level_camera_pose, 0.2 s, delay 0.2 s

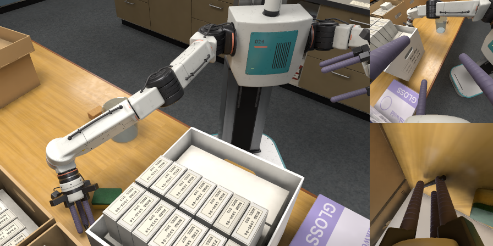R -317 900 538, 30 76 -57, -35 65 68, 31. L 406 492 761, -87 48 14, 11 -9 99, 116. Camera 919, 0 66 76, 100 0 0
R421725384530576443465565568031 L602623440413548514511491599116

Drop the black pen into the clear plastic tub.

R421726384530576443465565568000
